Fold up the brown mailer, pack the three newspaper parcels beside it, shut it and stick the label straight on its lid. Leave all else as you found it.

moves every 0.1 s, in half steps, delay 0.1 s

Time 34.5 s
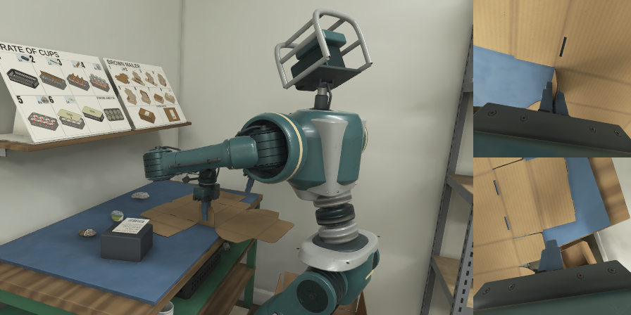C511 R523617627478597513550500587000e606583608 L481620552500600500550500587003e452555483

R495552492
R496548495
R497538498
R498530499
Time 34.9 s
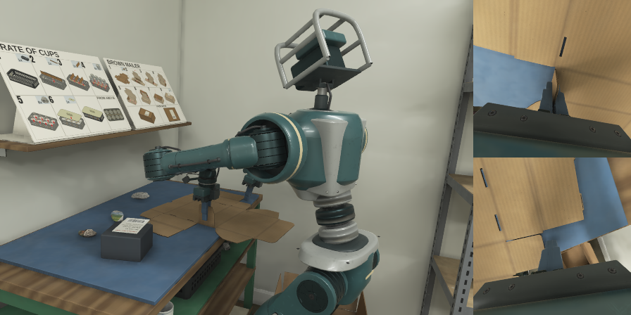C511 R522627626478597513550500587000e607585606 L481620552500600500550500587003e452555483

R500516500
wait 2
R499510497 L500506500498500499500
R498508496
R493506489
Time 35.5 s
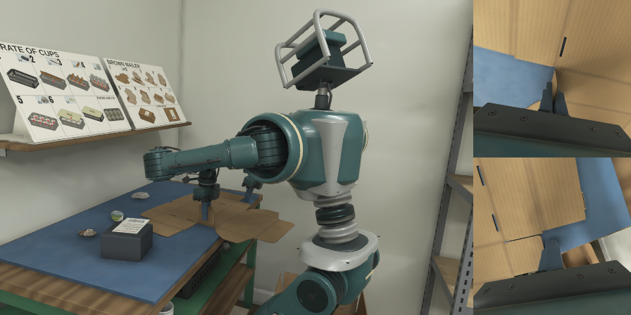C511 R522627626477596514550500586000e607585606 L481620552500600500550500587003e452555483

R490506482
hold
hold
hold
